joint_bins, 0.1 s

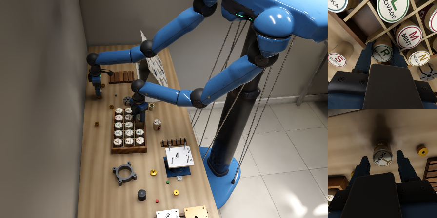R joints 24 40 41 0 -82 -9, 601 -445 907, 0 0 -100, -25 -97 0, 59. L joints -44 27 63 0 -90 71, 449 -146 901, 0 0 -100, 45 -90 0, 42. Torso joints 804. Base. Camera 798 842 2017, -32 -63 -71, -91 41 5

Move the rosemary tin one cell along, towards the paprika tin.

128 128 128 128 128 128 161 128 127 135 128 122 128 90 128 128 128 128
